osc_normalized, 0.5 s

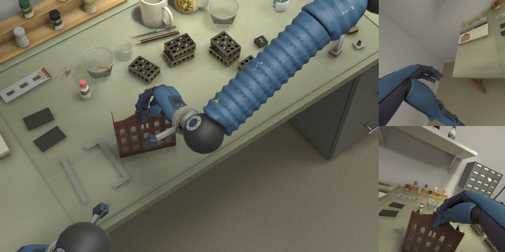R 835 -423 170, 56 -15 -81, 32 -86 38, 2, tips 15 31 144, 23 48 142, 6 47 142, -11 46 138. L 908 33 263, 0 0 -100, -100 0 0, 116, tips 15 27 139, 23 -111 142, 6 -111 142, -10 -112 137. Camera 570 402 1410, 10 -54 -83, -99 -17 -1

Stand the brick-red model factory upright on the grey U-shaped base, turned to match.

[-0.002, 0.001, 0.169, 0.000, 0.000, 0.000, 1.00, -0.001, 0.007, -0.001, -0.005, -0.014, 0.000, -0.005, -0.016, -0.005, -0.001, -0.014, -0.003, 0.000, 0.000, 0.000, 0.000, 0.000, 0.000, -1.00, 0.000, 0.000, 0.000, 0.000, 0.000, 0.000, 0.000, 0.000, 0.000, 0.000, 0.000, 0.000]
